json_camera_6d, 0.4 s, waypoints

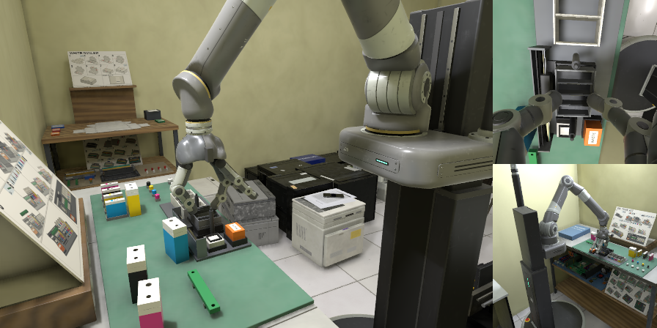R -104 96 803, 2 96 28, 89 -15 43, 33, tips 0 -30 175, 30 117 163, 0 27 177, -30 121 161. Camera 394, -3 -96 -28
{"arm": {"position": [-0.104, 0.096, 0.803], "rotation": [-0.455, -0.240, 0.858, 0.890, -0.147, 0.431], "gripper": 0.033, "thumb": [0.000, -0.030, 0.175], "index": [0.030, 0.117, 0.163], "middle": [0.000, 0.027, 0.177], "ring": [-0.030, 0.121, 0.161]}}

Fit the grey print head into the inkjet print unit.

{"arm": {"position": [-0.103, 0.114, 0.807], "rotation": [-0.455, -0.240, 0.858, 0.890, -0.147, 0.431], "gripper": 0.038, "thumb": [0.000, -0.032, 0.176], "index": [0.030, 0.124, 0.156], "middle": [0.000, 0.030, 0.178], "ring": [-0.030, 0.125, 0.157]}}
